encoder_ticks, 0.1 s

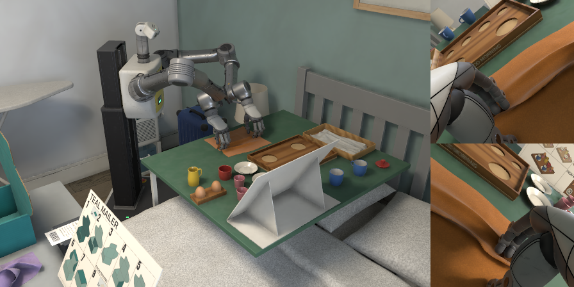R joints 113 71 -122 129 -113 76 -49, 481 -305 17, -2 2 -100, 65 -76 -3, 39, tips 14 22 134, 24 75 135, 6 78 135, -11 80 131. L joints 97 23 -95 95 65 -43 58, 626 -180 16, -2 1 -100, -65 76 2, 38, tips 14 -22 134, 25 -76 135, 6 -78 135, -12 -80 132. Torso joints 553. Base. Camera 606 -2115 978, -8 88 -47, 100 8 -1
3336,2850,662,3514,766,2912,1493,39,14,22,134,24,75,135,6,78,135,-11,80,131,3153,2314,968,3131,2784,1554,2710,38,14,-22,134,25,-76,135,6,-78,135,-12,-80,132,553,0,0,2048

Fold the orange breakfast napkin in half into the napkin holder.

3331,2853,659,3507,760,2906,1487,46,14,22,133,24,83,136,6,82,136,-11,81,131,3154,2306,967,3117,2795,1556,2700,49,14,-21,134,26,-87,136,6,-85,136,-12,-81,132,553,0,0,2048
